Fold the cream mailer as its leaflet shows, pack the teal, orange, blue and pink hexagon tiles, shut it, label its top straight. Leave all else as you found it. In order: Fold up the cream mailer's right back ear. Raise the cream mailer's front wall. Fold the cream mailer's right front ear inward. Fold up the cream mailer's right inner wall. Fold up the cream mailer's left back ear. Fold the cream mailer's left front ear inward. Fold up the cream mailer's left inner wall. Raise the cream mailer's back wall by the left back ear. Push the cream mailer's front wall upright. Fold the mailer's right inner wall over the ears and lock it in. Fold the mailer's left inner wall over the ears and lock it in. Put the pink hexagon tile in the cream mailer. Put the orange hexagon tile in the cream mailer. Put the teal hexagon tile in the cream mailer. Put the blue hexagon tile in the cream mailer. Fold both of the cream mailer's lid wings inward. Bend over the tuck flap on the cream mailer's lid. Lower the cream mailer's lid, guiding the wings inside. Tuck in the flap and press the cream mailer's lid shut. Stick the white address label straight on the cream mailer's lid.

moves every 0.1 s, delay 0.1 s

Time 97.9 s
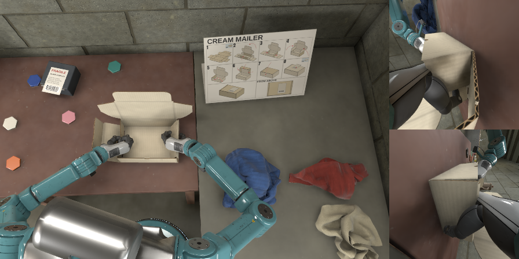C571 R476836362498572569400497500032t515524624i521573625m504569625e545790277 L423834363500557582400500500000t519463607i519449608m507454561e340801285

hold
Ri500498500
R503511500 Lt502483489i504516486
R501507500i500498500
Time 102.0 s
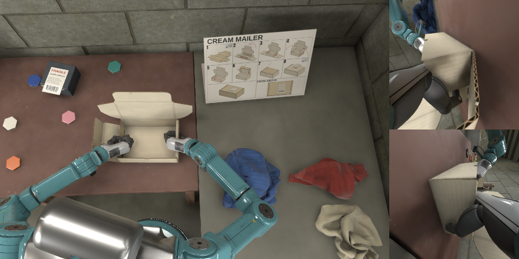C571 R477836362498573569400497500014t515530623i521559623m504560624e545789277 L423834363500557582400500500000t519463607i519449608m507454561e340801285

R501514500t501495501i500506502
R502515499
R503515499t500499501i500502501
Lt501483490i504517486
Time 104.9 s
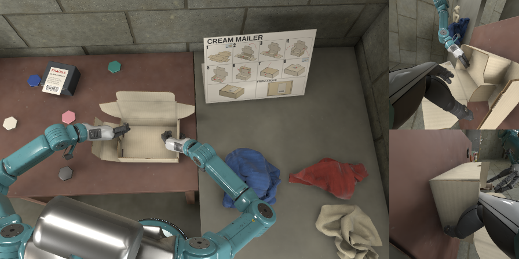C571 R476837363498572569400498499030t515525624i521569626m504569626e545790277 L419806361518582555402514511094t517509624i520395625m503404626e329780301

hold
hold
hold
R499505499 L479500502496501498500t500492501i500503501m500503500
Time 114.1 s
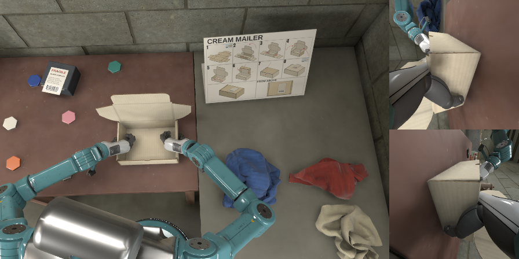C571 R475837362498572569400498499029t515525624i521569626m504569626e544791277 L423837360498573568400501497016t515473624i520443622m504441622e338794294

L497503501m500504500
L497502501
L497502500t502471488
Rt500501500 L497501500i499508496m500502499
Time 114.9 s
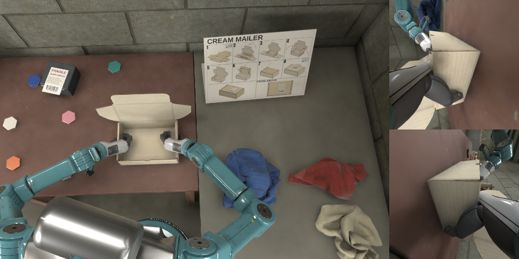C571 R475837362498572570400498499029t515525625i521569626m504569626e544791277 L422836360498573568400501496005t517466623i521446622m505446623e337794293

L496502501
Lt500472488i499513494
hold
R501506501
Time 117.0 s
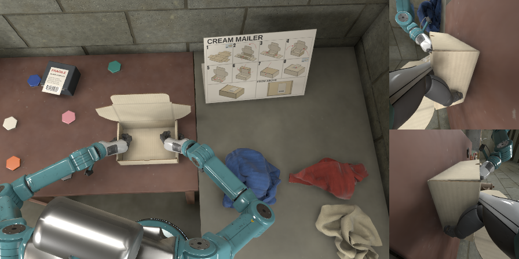C571 R474837362498572569400498500030t515524624i521569626m504569626e544791277 L421836360499573568400501497005t516466624i520447622m505446623e336793294

L498507501t501482493i501503499
L498505501t501483494i500502499
L499504501t501484495m500501500
Lt500485495
Rt500501501 L499505501
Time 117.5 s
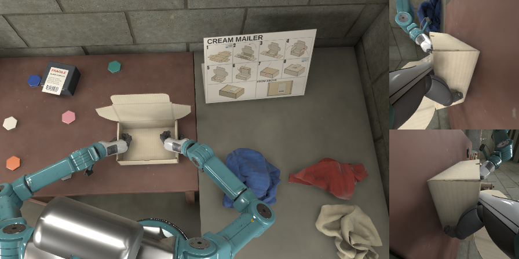C571 R474837362498572570400498500030t515524624i521569626m504569626e544791277 L421836360499573568400501498006t517466624i520446623m505445624e336793293

L499506501i500502499m500501499
L499508501t500485495
L499510501
L498512501i500502500
L498513501
L498513501504502499500t500485495
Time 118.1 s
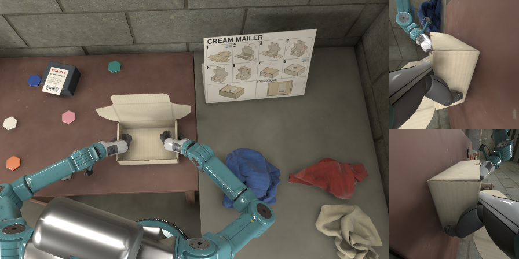C571 R474837362498572570400498500029t515525625i521569626m504569626e544791277 L422836360499573568400501498006t516466624i520446623m505445623e336793293

hold
L498513501
Rt500500499
hold
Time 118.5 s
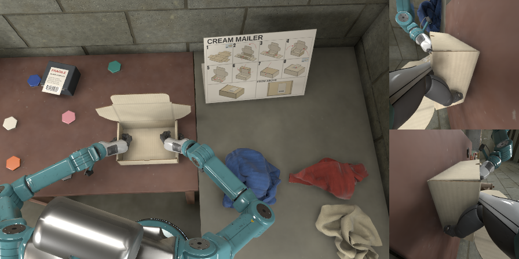C571 R474837362498572570400498500029t515525625i521569626m504569626e544791277 L422836360499573568400501497006t516466624i520446623m505445623e336793293

hold
hold
hold
L498514502t501489497i500501499m500500501
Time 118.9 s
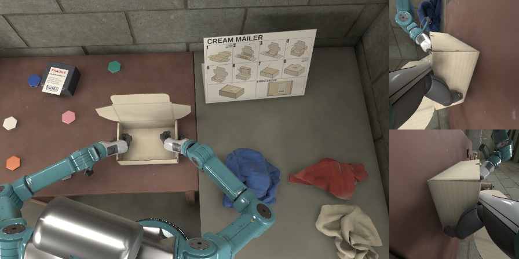C571 R474837362498572570400498500030t515525624i521569626m504569626e544791277 L422836360499573568400501497006t516466624i520446623m505445623e336793293

L499514502t500497499i500501500m500500501
L499514501t500501500i500499500m500499500
L500513501i500498500m500498499
L499510502t501500499i500497500m500497499
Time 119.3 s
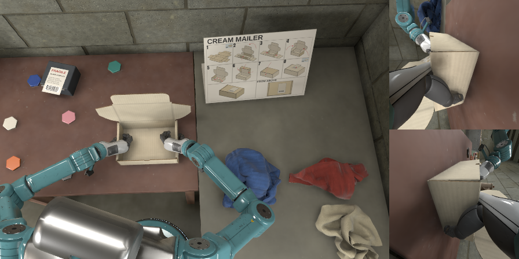C571 R474837362498572570400498500030t515525624i521569626m504569626e544791277 L422837360500573568400502498011t515471625i520446623m505445623e336794293

Rt500501501 L498508502t501500499i500497500m500497500
L498509502t501503499i500493501m500492501
L498511501t500503500i500492502m500492502
L497513501i500492502m500493502
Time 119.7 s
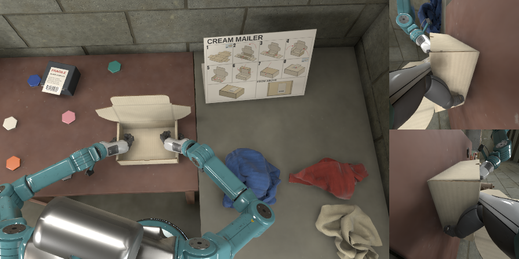C571 R474837362498572570400498500029t515525625i521569626m504569626e544791277 L423836360501573569400503499022t516474624i521438624m504437624e336794293

L497515501m500496501
Li501497500
Lt500499500i501498500m500498500
hold
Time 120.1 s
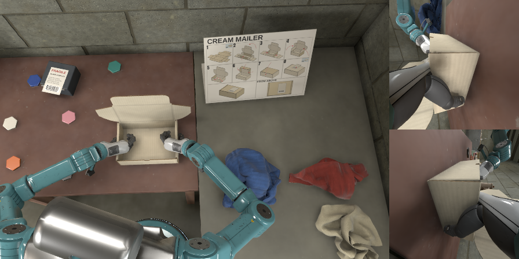C571 R474837362498572570400498500029t515525625i521569626m504569626e544791277 L423837360501573568400503499028t515475624i521433625m504432625e337794294

Rt500500499 Lt500498500
R501505501 L495512502
R501501501 L496505502t500498500
R502494500 L498494502504501500500
R503478497499499500500 L498478499501500500500
R503462492495498499500 L497462495498500500500
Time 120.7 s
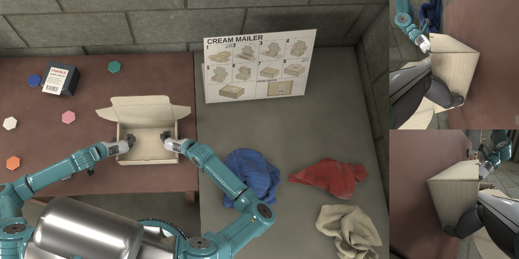C571 R475835362498572569400498499029t515525624i521569626m504569626e546789277 L423835360500573568400501499027t515474625i521433625m504432625e336792294

R503456490492498498500 L497456492494499501500
R504459490492499499500 L495459491492498501500t500503500i500497500m500497500e492479515
R509470490490503501500 L485471490492493498500t500509500i500491500m500492500e486484503
R514482488489507503500 L472484488492487495500t500514500i500486500m500487500
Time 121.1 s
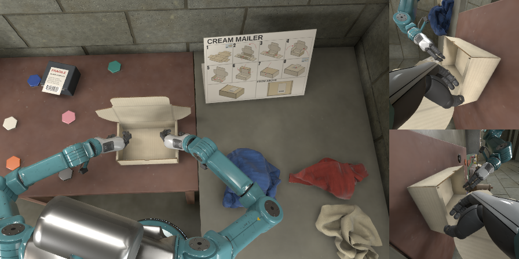C571 R476819358498578563400500498029t515525624i521569626m504569626e549783279 L421819357498578562400500497028t515474625i522432625m504431625e333786299

R515488488488509505500 L466491488492484494500t500517499i500484500m500484500
R516489488488509505500 L465493492491484494500t500517500i500484500m500484500
R517489489488510505500 L465496502491484494500
R517489489488510505500 L465497511491483495500
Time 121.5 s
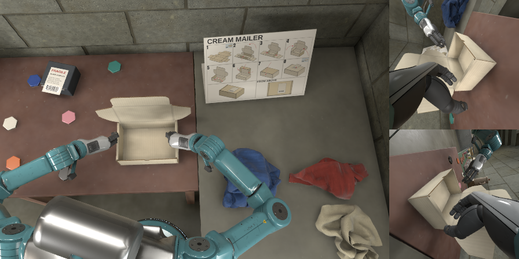C571 R484812352500589546401494512029t515525624i521569626m504569626e556777276 L406814352492587549404507473069t515495625i522411625m504411625e321780291

R516489488488509504500 L465498516491483495500
R515490489489508504500 L465499518492484494500
R509494493493505503500 L465499519492484494500
R503498498 L465499520491484494500
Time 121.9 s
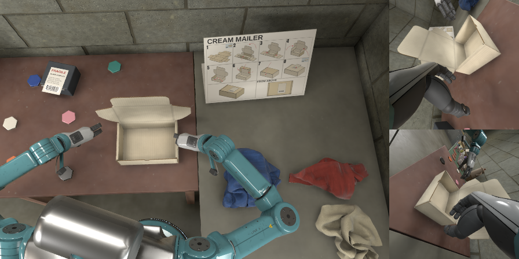C571 R490807347499595532404490526029t515525624i521569626m504569626e559773273 L391813358490593535415510449076t515499625i522408625m504408625e316774288

L465499521491484494500
L466500522492484495500
L470502526492484495500
L474504529492484495500
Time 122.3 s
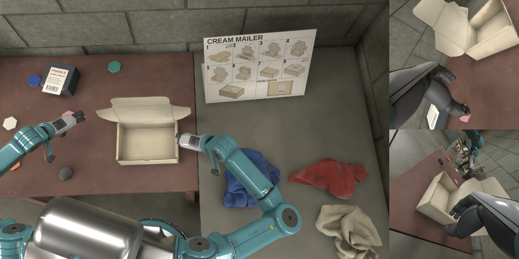C571 R490807346499595531404490526029t515525624i521569626m504569626e559773273 L376813367491597520430508429076t515499625i522408625m504408625e315772288

L478511529492483494500
L481517527492483494500
L483524524491484495500
L485527521492485495500
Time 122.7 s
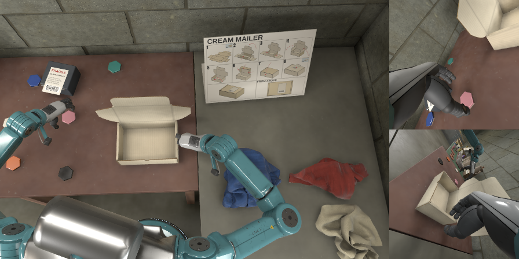C571 R490807346499595531404490526029t515525624i521569626m504569626e559773273 L368817377496600508448504415076t515499625i522408625m504408625e319774293

L491525512496491497500
L497517504
L500509500
hold
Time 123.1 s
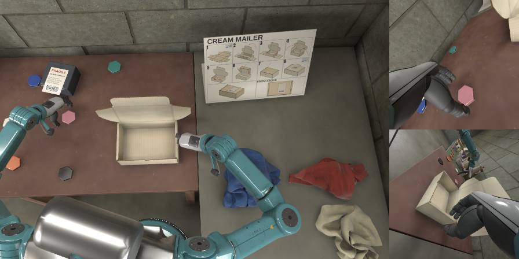C571 R490807346499595531404490526029t515525624i521569626m504569626e559773273 L364827383500600500460500408076t515499625i522408625m504408625e323778296

hold
hold
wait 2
L499499500
hold
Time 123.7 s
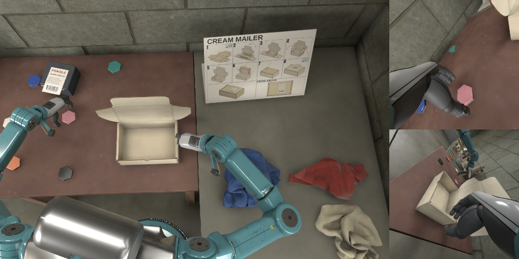C571 R490807346499595531404490526029t515525624i521569626m504569626e559773273 L364828383500600500460500408076t515499625i522408625m504408625e323778296

hold
hold
L501512504500499500500t500499500
L502523508t500498500i500502500m500502500
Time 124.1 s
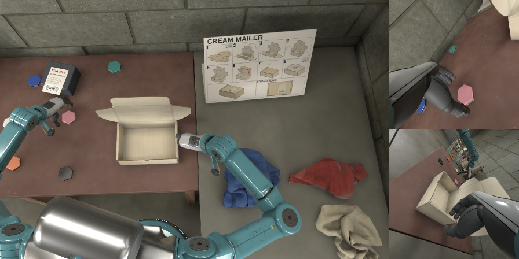C571 R490807346499595531404490526029t515525624i521569626m504569626e559773273 L364828383500600500460500408076t515499625i522408625m504408625e323778296

L502526507499499500500i499503500m500501500
L500521503t500494500i499506500m500503500
L500514500t500497500i500504500m500504500
L500508500t500499500m500501500
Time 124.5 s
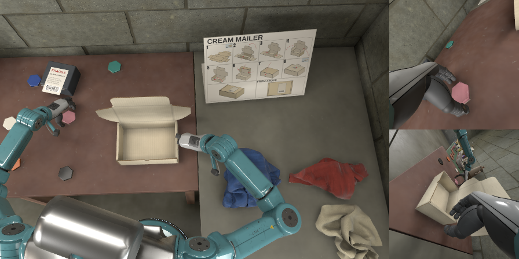C571 R490807346499595531404490526029t515525624i521569626m504569626e559773273 L364838385500600499461499408068t515495625i521413625m504410625e327782297

L500504500t500493500i500505500m500503500
Lt500499500i500501500m500501500
L500500500t500494500i500504500m500503500
Lt500499500i500503500
Lt500494500i500505500m500508500
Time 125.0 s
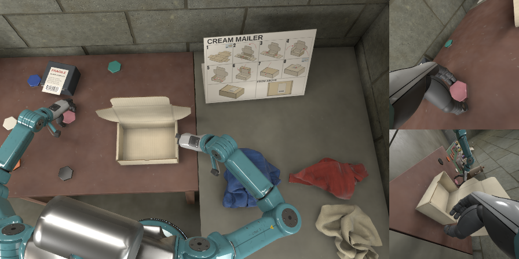C571 R490807346499595531404490526029t515525624i521569626m504569626e559773273 L364839385500600500461499408059t515490625i521417625m504414625e328783297

Lt500492499i500505500m500511500
Lt500496500i500505500m500505500
Lt500501500i500500501m499500500
Lt500495500i500503500m500501500
